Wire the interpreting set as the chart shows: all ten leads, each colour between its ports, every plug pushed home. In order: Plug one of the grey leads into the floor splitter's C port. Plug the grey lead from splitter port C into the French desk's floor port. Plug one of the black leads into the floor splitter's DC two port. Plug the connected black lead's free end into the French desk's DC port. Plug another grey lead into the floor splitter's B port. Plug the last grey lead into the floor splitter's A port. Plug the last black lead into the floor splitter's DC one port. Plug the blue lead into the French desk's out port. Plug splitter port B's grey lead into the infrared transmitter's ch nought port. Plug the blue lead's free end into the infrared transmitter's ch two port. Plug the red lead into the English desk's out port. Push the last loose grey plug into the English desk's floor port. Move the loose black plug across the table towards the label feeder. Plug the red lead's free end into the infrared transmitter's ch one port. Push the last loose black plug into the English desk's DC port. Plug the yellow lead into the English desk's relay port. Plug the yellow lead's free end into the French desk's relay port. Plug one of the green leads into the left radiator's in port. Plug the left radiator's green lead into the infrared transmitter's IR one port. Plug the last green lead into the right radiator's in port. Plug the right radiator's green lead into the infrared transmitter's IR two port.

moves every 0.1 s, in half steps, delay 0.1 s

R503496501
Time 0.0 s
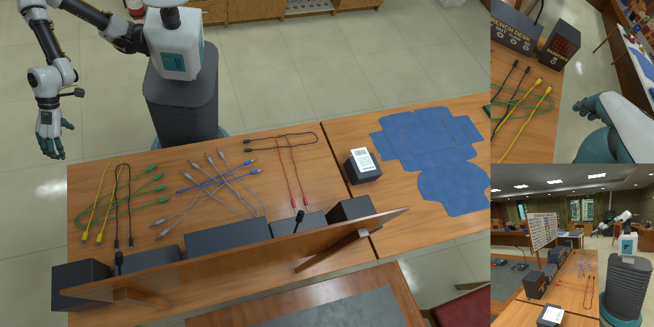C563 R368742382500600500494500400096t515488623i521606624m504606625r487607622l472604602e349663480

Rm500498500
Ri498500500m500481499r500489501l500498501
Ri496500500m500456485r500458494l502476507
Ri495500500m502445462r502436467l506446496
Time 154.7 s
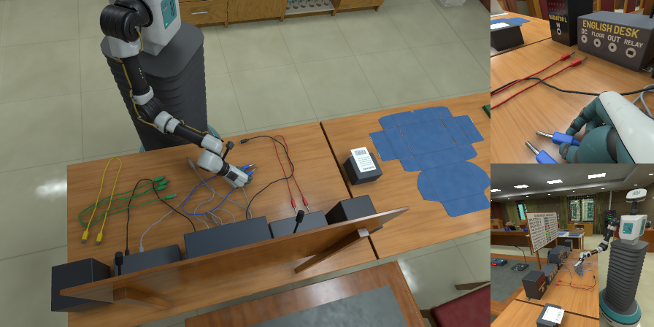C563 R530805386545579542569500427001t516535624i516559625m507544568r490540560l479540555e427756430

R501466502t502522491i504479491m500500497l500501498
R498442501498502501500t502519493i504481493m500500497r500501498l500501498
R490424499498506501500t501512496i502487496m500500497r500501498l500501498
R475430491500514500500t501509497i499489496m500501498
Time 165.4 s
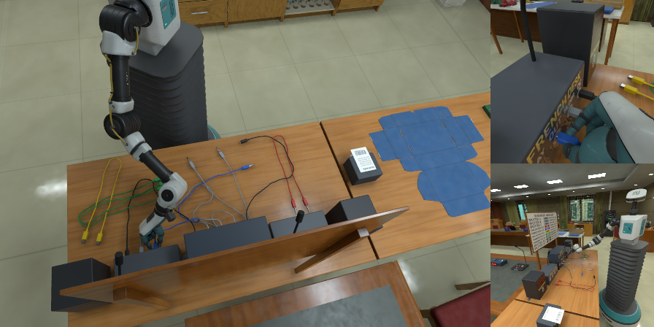C563 R444794306518581445405500468000t511537623i516559625m507545563r490543556l478542551e412742404

hold
hold
R507492496
R504494503
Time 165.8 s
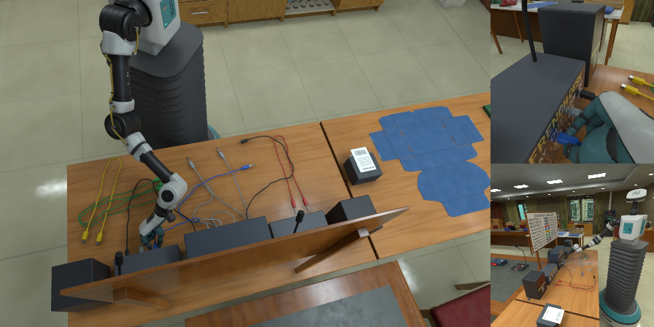C563 R444794306518581445405500468000t511537623i516559626m507545563r490543556l478542551e412742404

R499494507
R499494510
R499494510
hold
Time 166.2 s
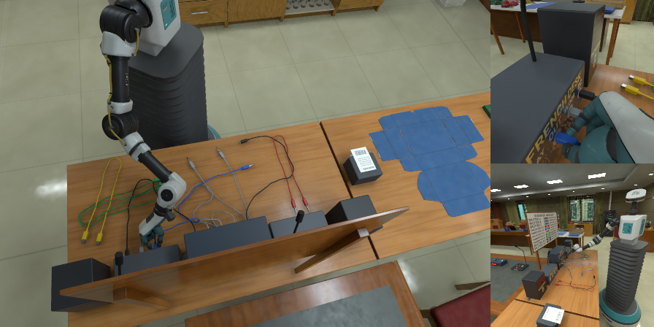C563 R444795306519581444405500467000t513537624i516559625m507545563r490543556l478542551e409742404

hold
Rt504528487i506471486
Rt501510497i502490497
Rt500499500i500501500
Rt500497500i500503500
Rt500495500i499504500
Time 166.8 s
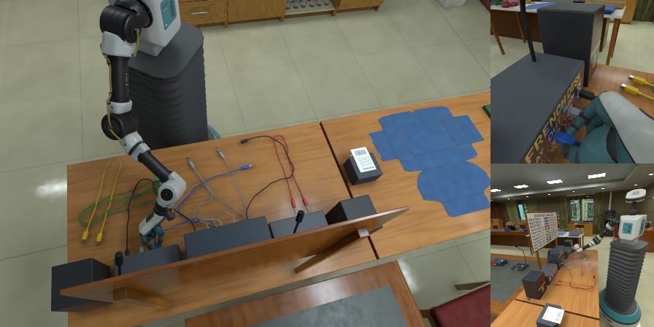C563 R444794307519581444406500467005t513534624i516563626m507545563r490543556l478542551e409742404

Rt501490500i499508499m500499505r500500503l501498502
Rt501492500m500499504r500499503l501497503
Ri500503499m500499508r500498507l500499504
Rt501499500i500499500r500499503l500499503
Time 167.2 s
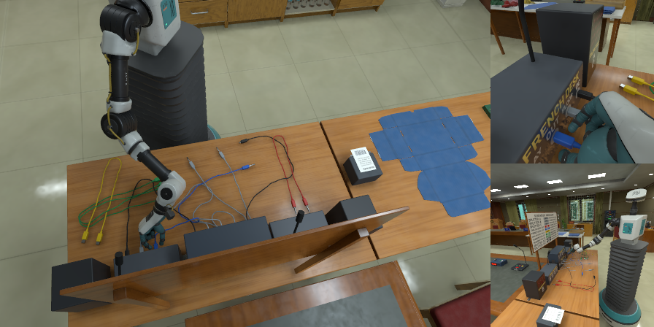C563 R443794307519581444406500467015t514526624i515569625m507544568r490541559l479539554e409742404

Rm500500503r500500502
Rm499500502r500500502l500500502
Rm499500502l500500502
hold
Rm500500502r500500502l501500502
R499488507r500500502
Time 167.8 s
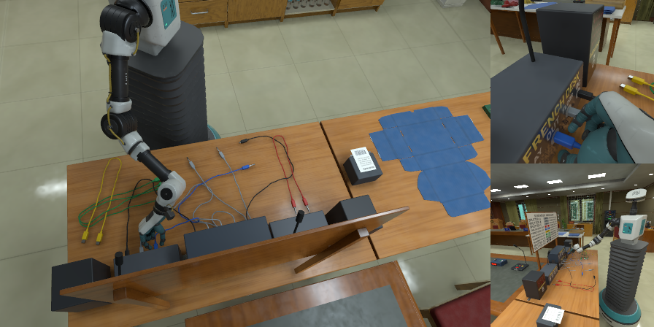C563 R443794307519581444406500467014t515526624i515568625m506543573r490541564l479539558e409742404

R497470515l501500502
R492454536r500499501l500500501
R485444561
R482444583503498501500
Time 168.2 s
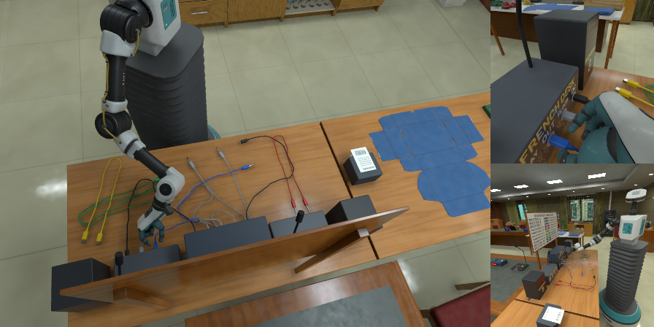C563 R442786315519581444406500467014t515526624i515568625m506543574r490540566l479539559e400740404

R480444600506496503500
R486456595515490507500
R497470577526486513500
R509484550532480517500
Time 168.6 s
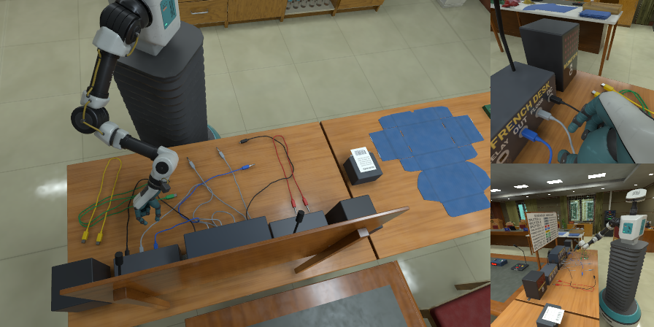C563 R439780330519586452407499462014t515526624i515568625m506543574r490540566l479539559e385732402

R517492532535480518500
R520496521535478518500
R521498518535478518500
R519500517535476518500
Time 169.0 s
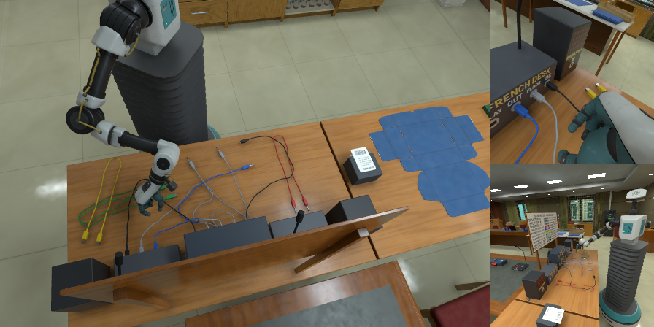C563 R442780335513596474414498449014t515526624i515568625m506543574r490540566l479539559e386729399

R519500517534476516500
R519500517534476513500
R520502516534476511500
R520502516533474510500
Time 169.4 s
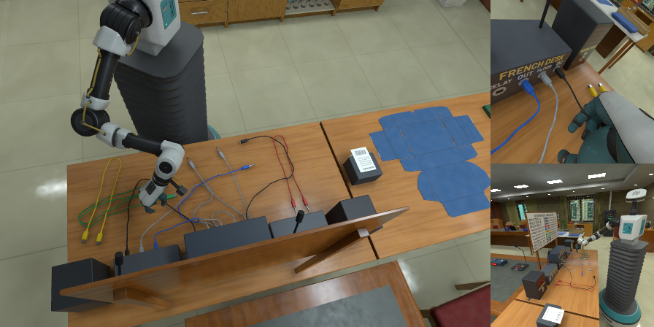C563 R445781339507600498423504437014t515526624i515568625m506543574r490540566l479539559e391730397

R520502516534472509500
R519502517533472507500
R519502517533472507500
R519502519532472505500
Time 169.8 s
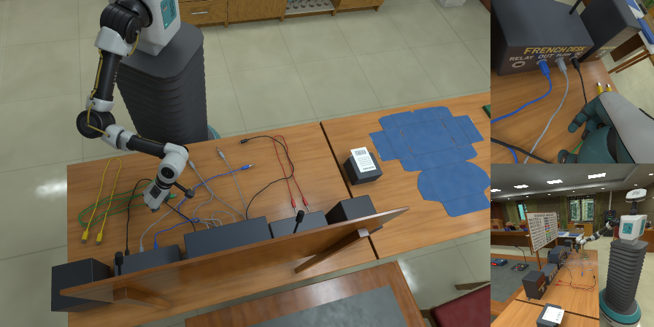C563 R448782343499597523436517425014t515526624i515568625m506543574r490540566l479539559e395731396

R519502519531472503500
R519502517530470502500
R517504518530470502500
R519504517531470499500
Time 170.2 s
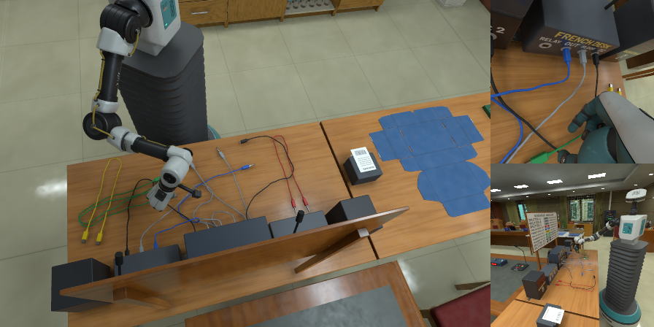C563 R451783347491591541451532419014t515526624i515568625m506543574r490540566l479539559e400732396

R519504519530470497500
R519502517529468495500
R517502518529468495500
R517502518528468494500
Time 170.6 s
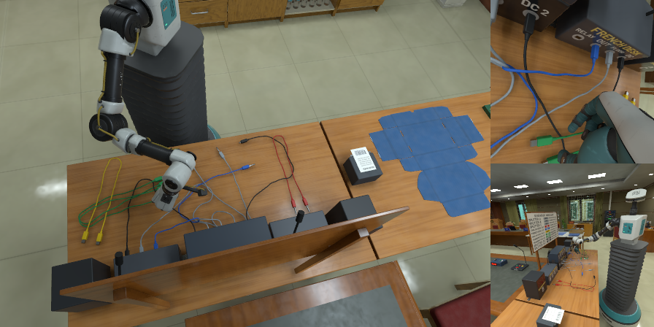C563 R454783351484581556469550419014t515526624i515568625m506543574r490540566l479539559e405733395

R518504520528468494500
R518504520527468492500
R518504520526468490500
R518502520526468488500
